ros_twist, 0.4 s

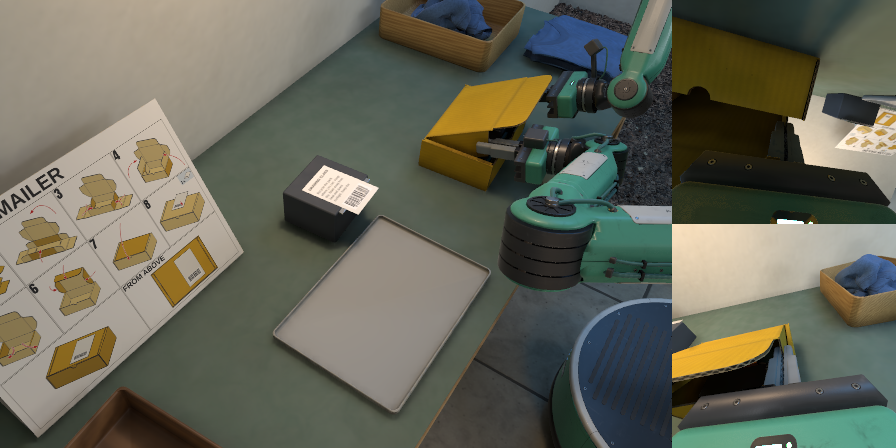R 608 -32 97, 94 6 -33, 5 -100 -5, 2. L 596 158 94, 97 9 -23, -10 99 -5, 2. Base. Camera 335 1044 838, 37 -56 -74, -82 -57 1

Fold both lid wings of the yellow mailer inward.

right_twist: {linear: {x: -0.003, y: 0.001, z: -0.005}, angular: {x: 0.02, y: -0.05, z: 0.00}}
right_gripper: {position: 0.003}
left_twist: {linear: {x: -0.003, y: -0.002, z: -0.005}, angular: {x: -0.01, y: -0.06, z: 0.00}}
left_gripper: {position: 0.003}
cmd_vel: {linear: {x: 0.000, y: 0.000}, angular: {z: 0.000}}
